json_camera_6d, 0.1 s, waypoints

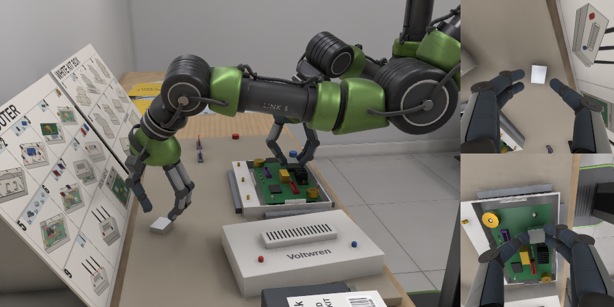R 138 11 950, 3 93 38, 99 -7 8, 21, tips 0 -20 145, 12 18 147, -12 18 147. L -123 95 763, 3 93 38, -93 -11 36, 40, tips 0 29 145, 12 -28 146, -12 -28 147. Base. Camera 435, -1 -93 -38
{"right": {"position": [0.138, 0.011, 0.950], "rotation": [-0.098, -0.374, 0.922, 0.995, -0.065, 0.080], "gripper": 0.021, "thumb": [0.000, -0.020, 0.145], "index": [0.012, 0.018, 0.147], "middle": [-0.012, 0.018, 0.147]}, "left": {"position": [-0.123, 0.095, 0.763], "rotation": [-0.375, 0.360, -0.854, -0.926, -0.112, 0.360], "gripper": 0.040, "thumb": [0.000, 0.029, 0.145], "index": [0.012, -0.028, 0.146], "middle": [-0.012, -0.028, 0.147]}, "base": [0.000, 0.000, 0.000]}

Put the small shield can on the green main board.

{"right": {"position": [0.138, 0.011, 0.950], "rotation": [-0.084, -0.377, 0.923, 0.996, -0.059, 0.067], "gripper": 0.007, "thumb": [0.000, -0.008, 0.141], "index": [0.012, 0.009, 0.143], "middle": [-0.012, 0.010, 0.144]}, "left": {"position": [-0.124, 0.097, 0.764], "rotation": [-0.372, 0.357, -0.857, -0.928, -0.114, 0.355], "gripper": 0.040, "thumb": [0.000, 0.029, 0.146], "index": [0.012, -0.029, 0.146], "middle": [-0.012, -0.029, 0.146]}, "base": [0.000, 0.000, 0.000]}
